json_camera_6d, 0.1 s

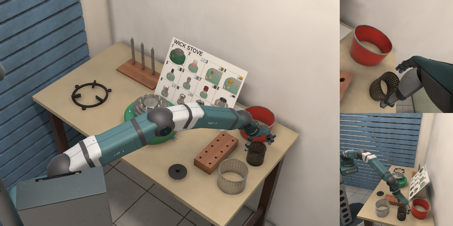R 367 131 1762, 0 71 70, 91 -29 30, 90, tips 15 -6 124, 21 99 125, 4 99 125. Base. Camera 1427, 0 -71 -70
{"arm": {"position": [0.367, 0.131, 1.762], "rotation": [-0.417, -0.635, 0.650, 0.909, -0.292, 0.297], "gripper": 0.090, "thumb": [0.015, -0.006, 0.124], "index": [0.021, 0.099, 0.125], "middle": [0.004, 0.099, 0.125]}, "base": [0.000, 0.000, 0.000]}

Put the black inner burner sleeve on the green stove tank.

{"arm": {"position": [0.367, 0.144, 1.774], "rotation": [-0.417, -0.635, 0.650, 0.909, -0.294, 0.296], "gripper": 0.090, "thumb": [0.015, -0.006, 0.125], "index": [0.021, 0.099, 0.125], "middle": [0.004, 0.098, 0.125]}, "base": [0.000, 0.000, 0.000]}
